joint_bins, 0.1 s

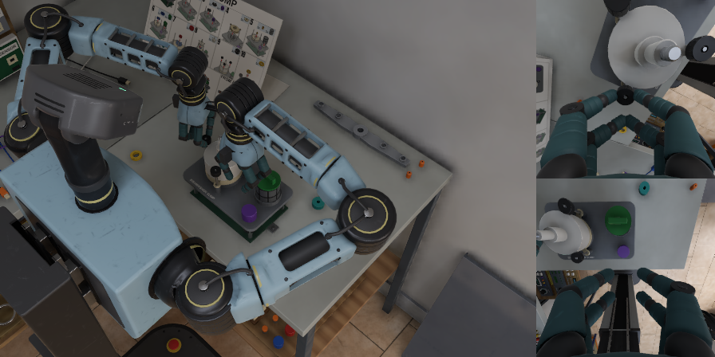R joints 98 27 -79 118 -77 99 2, 343 -37 260, 0 0 -100, -1 -100 0, 29, tips 18 -22 131, 19 23 131, -19 23 131, -19 -23 131. L joints 102 54 -103 122 -86 84 -88, 400 175 167, 0 0 -100, -90 -43 0, 17, tips 19 16 129, 19 -17 130, -19 -5 125, -19 5 126. Torso joints 748. Base. Camera -145 -567 1230, 43 41 -81, 68 -73 0

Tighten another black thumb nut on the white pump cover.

128 128 128 128 128 128 128 67 128 128 128 128 128 128 128 128 128 128 128 128 127 128 129 127 128 128 113 3 128 128 128 128 128 128 128 128 128 128 128 128 128 128 128 128
